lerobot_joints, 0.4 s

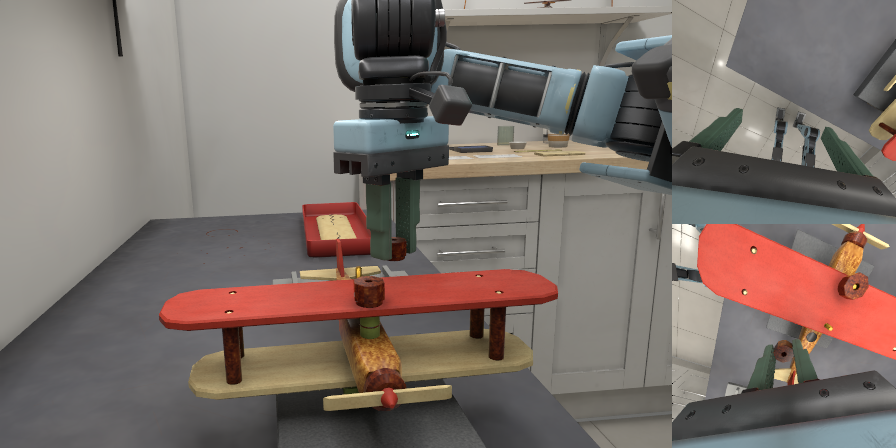R joints 140 45 -93 110 -76 94 -44, 479 -200 150, 0 0 -100, 94 33 0, 25. L joints 145 41 -90 112 -68 97 -107, 444 169 203, 0 0 -100, 0 -100 0, 110. Torso joints 323. Base. Camera 713 254 288, -35 -91 -22, -93 36 -3
{"right_j1.pos": 139.5, "right_j2.pos": 45.1, "right_j3.pos": -93.2, "right_j4.pos": 110.1, "right_j5.pos": -75.8, "right_j6.pos": 93.9, "right_j7.pos": -43.9, "right_grip.pos": 22, "left_j1.pos": 145.3, "left_j2.pos": 41.5, "left_j3.pos": -89.7, "left_j4.pos": 112.4, "left_j5.pos": -68.4, "left_j6.pos": 97.4, "left_j7.pos": -107.5, "left_grip.pos": 100, "t1.pos": 323.2, "forward.pos": 0.0, "left.pos": 0.0, "turn_left.pos": 0.0}

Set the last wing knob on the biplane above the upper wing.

{"right_j1.pos": 138.8, "right_j2.pos": 36.1, "right_j3.pos": -88.9, "right_j4.pos": 96.0, "right_j5.pos": -75.8, "right_j6.pos": 99.1, "right_j7.pos": -94.0, "right_grip.pos": 18, "left_j1.pos": 145.3, "left_j2.pos": 41.5, "left_j3.pos": -89.7, "left_j4.pos": 112.4, "left_j5.pos": -68.4, "left_j6.pos": 97.4, "left_j7.pos": -107.5, "left_grip.pos": 100, "t1.pos": 323.2, "forward.pos": 0.0, "left.pos": 0.0, "turn_left.pos": 0.0}
